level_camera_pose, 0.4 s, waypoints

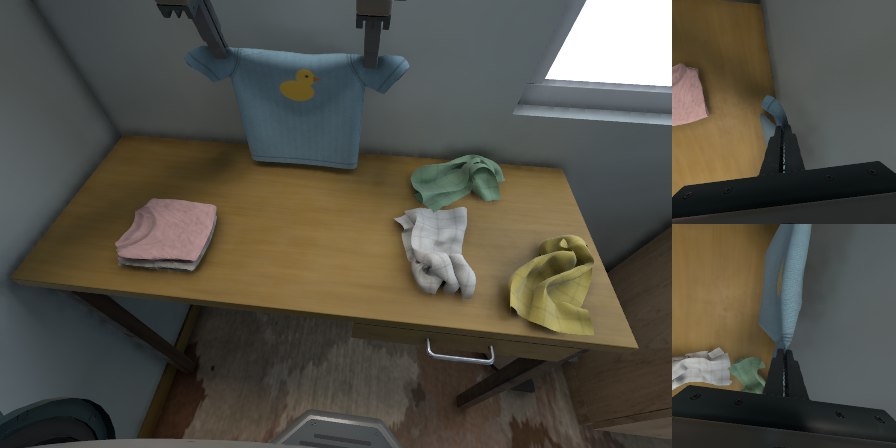R 63 291 592, 4 94 34, 11 -34 93, 4. L -215 290 623, 4 94 34, 11 -34 93, 4. Base. Head 7 53. Camera 1413, 0 80 60, 100 0 0
R516573398504594534511466593004 L446572406504594534511466593004 B500500500 E500500

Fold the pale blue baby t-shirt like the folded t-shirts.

R516573398504594534511466593000 L446572406504594534511466593000 B501500500
